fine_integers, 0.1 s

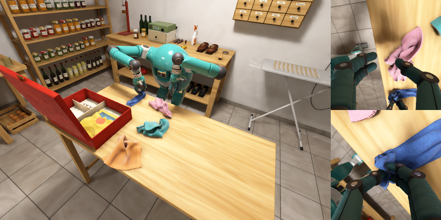R 454 -1 41, -15 10 -98, 82 -55 -18, 0, tips 0 -7 145, 12 8 147, -12 8 146. L 443 273 140, -1 -1 -100, 99 -17 -1, 35, tips 0 27 145, 12 -25 147, -12 -26 147. Base. Camera 1271 660 714, -68 -37 -63, -51 86 5
45395,-134,4115,-26316,-14050,1304,0,0,-698,14507,1151,819,14681,-1152,811,14568,44317,27274,13953,24021,20238,-145,3479,0,2662,14521,1151,-2504,14689,-1152,-2551,14670,0,0,0

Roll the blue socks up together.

45527,-274,4194,-25860,-14075,1598,0,0,990,13597,1152,-631,14036,-1152,-367,14062,44317,27280,13949,24021,20239,-145,3457,0,2694,14522,1152,-2478,14686,-1152,-2561,14665,21,-2,0
